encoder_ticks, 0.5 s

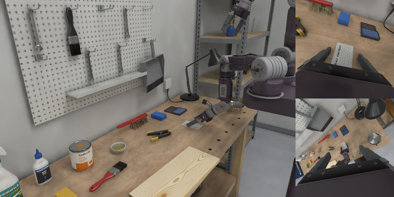R joints 12 -11 92 15 79 -172, 377 -191 597, 39 17 -91, -29 -91 -29, 110. L joints -37 89 96 -144 55 4, 498 8 25, 77 1 -64, 2 -100 1, 103. Torso joints 889. Camera -130 1231 710, 60 -72 -35, -78 -63 -3
2187,1918,3100,2214,2942,91,110,1622,3065,3137,406,2669,2098,103,889

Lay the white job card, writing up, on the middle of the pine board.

2187,1918,3100,2214,2942,91,110,1626,3076,3129,400,2671,2099,91,889
